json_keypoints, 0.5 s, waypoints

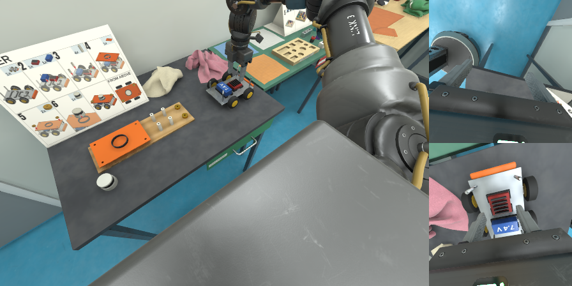R 573 -492 874, 0 0 -100, -100 -3 0, 62. L 450 400 962, 0 0 -100, 100 9 0, 110. Base. Head -36 58. Camera 107 -41 1324, 43 -31 -84, -58 -81 0
{"right": {"points": [572.3, -491.7, 994.1, 613.5, -490.5, 874.2, 531.7, -492.5, 874.0]}, "left": {"points": [450.5, 400.1, 1081.8, 514.7, 405.8, 961.5, 385.2, 394.3, 962.0]}, "base": [0.0, 0.0, 0.000], "head": [-0.624, 1.005]}

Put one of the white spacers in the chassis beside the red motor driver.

{"right": {"points": [571.4, -413.8, 1023.2, 605.6, -413.6, 903.1, 536.8, -415.3, 903.2]}, "left": {"points": [450.2, 400.2, 1081.5, 514.5, 405.8, 961.2, 385.0, 394.4, 961.7]}}
